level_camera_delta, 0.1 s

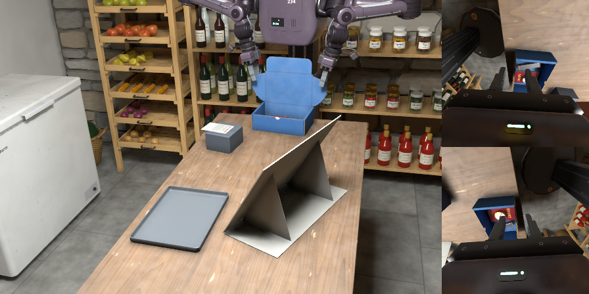R 118 663 2018, 22 97 -10, 41 0 91, 40. L 393 663 1892, -22 97 10, -41 0 -91, 40. Base. Camera 1694, -3 45 89, 100 6 0

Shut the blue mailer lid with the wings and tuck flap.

R500502499500500500460 L500502500500500500460 B500500500
